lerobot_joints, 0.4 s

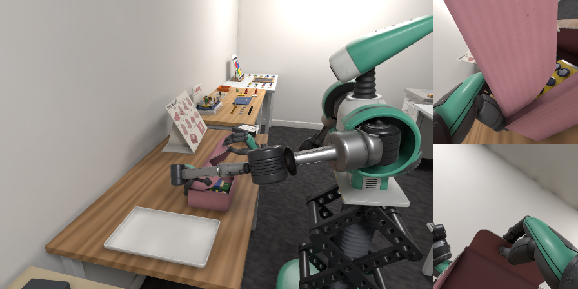R joints 24 22 -60 115 -92 -52 96, 490 36 1023, 98 18 -12, 12 4 99, 0, tips 16 38 124, 21 52 125, 4 51 124, -13 49 122, -27 54 109. L joints 89 24 -111 47 -11 50 74, 636 61 837, 18 -34 -92, -3 94 -35, 62, tips 14 -6 124, 21 -83 125, 4 -83 125, -12 -83 121, -27 -85 109. Torso joints 242. Base. Camera 294 954 1437, 23 -89 -40, -97 -25 1
{"right_j1.pos": 24.0, "right_j2.pos": 22.2, "right_j3.pos": -59.6, "right_j4.pos": 115.0, "right_j5.pos": -91.8, "right_j6.pos": -52.4, "right_j7.pos": 95.7, "right_grip.pos": 0, "right_thumb_x.pos": 15.7, "right_thumb_y.pos": 38.0, "right_thumb_z.pos": 124.0, "right_index_x.pos": 20.8, "right_index_y.pos": 52.0, "right_index_z.pos": 125.3, "right_middle_x.pos": 4.3, "right_middle_y.pos": 51.1, "right_middle_z.pos": 123.8, "right_ring_x.pos": -13.2, "right_ring_y.pos": 49.4, "right_ring_z.pos": 122.5, "right_little_x.pos": -27.5, "right_little_y.pos": 53.7, "right_little_z.pos": 109.5, "left_j1.pos": 88.5, "left_j2.pos": 23.9, "left_j3.pos": -111.0, "left_j4.pos": 46.9, "left_j5.pos": -11.5, "left_j6.pos": 50.5, "left_j7.pos": 73.7, "left_grip.pos": 64, "left_thumb_x.pos": 14.4, "left_thumb_y.pos": -6.0, "left_thumb_z.pos": 124.4, "left_index_x.pos": 20.9, "left_index_y.pos": -82.7, "left_index_z.pos": 125.4, "left_middle_x.pos": 4.0, "left_middle_y.pos": -82.5, "left_middle_z.pos": 125.0, "left_ring_x.pos": -12.5, "left_ring_y.pos": -83.4, "left_ring_z.pos": 121.5, "left_little_x.pos": -27.4, "left_little_y.pos": -85.5, "left_little_z.pos": 109.1, "t1.pos": 242.3, "forward.pos": 0.0, "left.pos": 0.0, "turn_left.pos": 0.0}

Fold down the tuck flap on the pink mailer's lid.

{"right_j1.pos": 26.0, "right_j2.pos": 22.8, "right_j3.pos": -66.3, "right_j4.pos": 103.3, "right_j5.pos": -111.3, "right_j6.pos": -64.0, "right_j7.pos": 114.8, "right_grip.pos": 0, "right_thumb_x.pos": 18.2, "right_thumb_y.pos": 69.6, "right_thumb_z.pos": 108.1, "right_index_x.pos": 19.4, "right_index_y.pos": 34.6, "right_index_z.pos": 117.0, "right_middle_x.pos": 4.2, "right_middle_y.pos": 46.3, "right_middle_z.pos": 121.0, "right_ring_x.pos": -11.4, "right_ring_y.pos": 42.9, "right_ring_z.pos": 119.1, "right_little_x.pos": -25.0, "right_little_y.pos": 49.7, "right_little_z.pos": 107.8, "left_j1.pos": 88.4, "left_j2.pos": 23.6, "left_j3.pos": -110.9, "left_j4.pos": 46.3, "left_j5.pos": -11.5, "left_j6.pos": 50.7, "left_j7.pos": 73.7, "left_grip.pos": 61, "left_thumb_x.pos": 15.5, "left_thumb_y.pos": -9.4, "left_thumb_z.pos": 124.4, "left_index_x.pos": 20.9, "left_index_y.pos": -82.5, "left_index_z.pos": 125.4, "left_middle_x.pos": 4.1, "left_middle_y.pos": -82.6, "left_middle_z.pos": 124.9, "left_ring_x.pos": -12.5, "left_ring_y.pos": -82.9, "left_ring_z.pos": 121.4, "left_little_x.pos": -28.1, "left_little_y.pos": -85.7, "left_little_z.pos": 109.0, "t1.pos": 242.2, "forward.pos": -0.1, "left.pos": 0.0, "turn_left.pos": 0.0}
